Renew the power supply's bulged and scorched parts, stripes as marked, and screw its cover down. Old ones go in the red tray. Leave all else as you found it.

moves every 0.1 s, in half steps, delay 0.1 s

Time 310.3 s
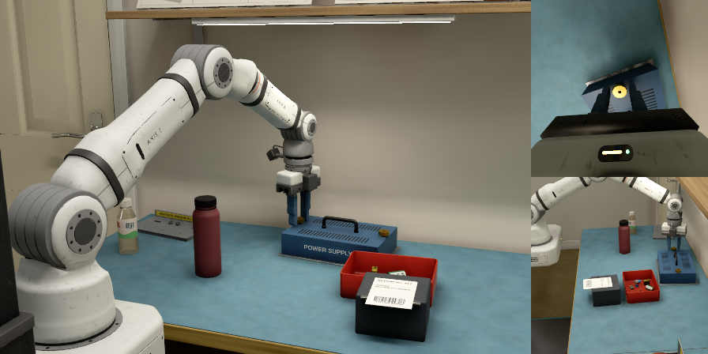C515 R519625622500600500560500580034e472528552

R500500500498392501500
R500500500498390501500
R500500500500390500500
R500498500499392498500
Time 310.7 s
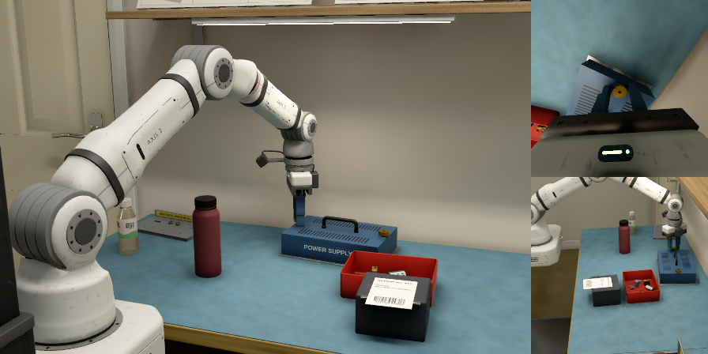C515 R519626622500600500482500598034e472528552

R500498500499392498500
R500498500500392500500
R499498498500392500500
R500500500500390500500
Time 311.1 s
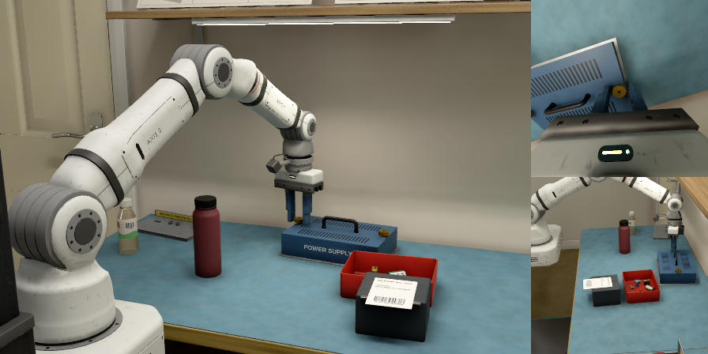C515 R519625622500600500416500554034e472528552

R500500500499390498500
R500500500499392498500
R500498500498392499500
R499498498498392501500
